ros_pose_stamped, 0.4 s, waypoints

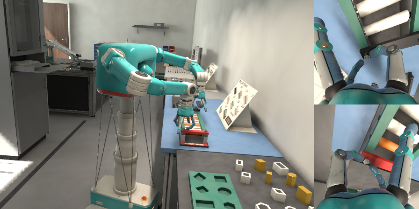R 448 -243 84, 1 0 -100, 100 -7 1, 23, tips 0 -18 111, 92 0 112, 0 18 111, -96 0 108. L 445 184 84, 1 0 -100, -75 -66 -1, 22, tips 0 18 111, 96 0 109, 0 -18 111, -96 0 108. Base. Camera 696 -1468 559, -30 91 -27, 94 33 6
right_pose: {position: {x: 0.4484, y: -0.2431, z: 0.0841}, orientation: {x: 0.732, y: 0.681, z: 0.005, w: 0.002}}
right_gripper: {position: 0.0227}
right_thumb: {thumb_x: 0.0000, thumb_y: -0.0179, thumb_z: 0.1112}
right_index: {index_x: 0.0921, index_y: 0.0000, index_z: 0.1121}
right_middle: {middle_x: 0.0000, middle_y: 0.0182, middle_z: 0.1113}
right_ring: {ring_x: -0.0959, ring_y: 0.0000, ring_z: 0.1085}
left_pose: {position: {x: 0.4453, y: 0.1838, z: 0.0837}, orientation: {x: -0.911, y: 0.413, z: -0.002, w: 0.003}}
left_gripper: {position: 0.0224}
left_thumb: {thumb_x: 0.0000, thumb_y: 0.0180, thumb_z: 0.1110}
left_index: {index_x: 0.0957, index_y: 0.0000, index_z: 0.1087}
left_middle: {middle_x: 0.0000, middle_y: -0.0178, middle_z: 0.1110}
left_ring: {ring_x: -0.0958, ring_y: 0.0000, ring_z: 0.1084}
base: {forward: 0.0000, left: 0.0000, turn_left: 0.000}

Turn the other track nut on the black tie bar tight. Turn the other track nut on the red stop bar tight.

right_pose: {position: {x: 0.4482, y: -0.2423, z: 0.0755}, orientation: {x: 0.506, y: 0.862, z: 0.006, w: 0.003}}
right_gripper: {position: 0.0159}
right_thumb: {thumb_x: 0.0000, thumb_y: -0.0143, thumb_z: 0.1100}
right_index: {index_x: 0.0951, index_y: 0.0000, index_z: 0.1091}
right_middle: {middle_x: 0.0000, middle_y: 0.0131, middle_z: 0.1090}
right_ring: {ring_x: -0.0948, ring_y: 0.0000, ring_z: 0.1096}
left_pose: {position: {x: 0.4450, y: 0.1839, z: 0.0766}, orientation: {x: -0.960, y: 0.279, z: 0.000, w: 0.002}}
left_gripper: {position: 0.0153}
left_thumb: {thumb_x: 0.0000, thumb_y: 0.0139, thumb_z: 0.1098}
left_index: {index_x: 0.0946, index_y: 0.0000, index_z: 0.1098}
left_middle: {middle_x: 0.0000, middle_y: -0.0128, middle_z: 0.1087}
left_ring: {ring_x: -0.0951, ring_y: 0.0000, ring_z: 0.1093}
